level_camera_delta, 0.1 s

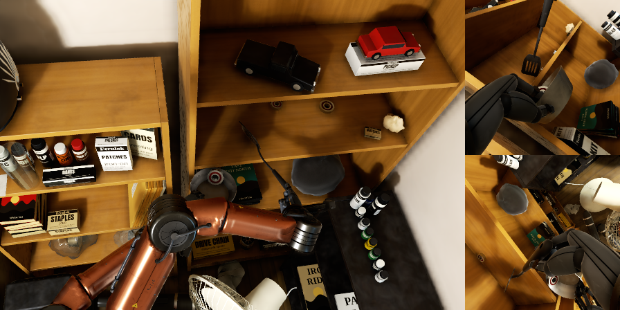R 248 994 515, -14 13 98, 18 98 -11, 2, tips 13 32 105, 19 63 109, 4 31 81, -9 36 47. L 18 1146 525, 35 81 47, -52 58 -63, 0, tips 13 -33 104, 18 -43 106, 3 -42 105, -10 -46 101. Camera 2214, 8 85 52, 100 -10 0

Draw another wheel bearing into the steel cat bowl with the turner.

R506494507505514510498t503520492i498481497m500499499r500500501 L500499500501500500501t502469483i498520490m501508496r500504498
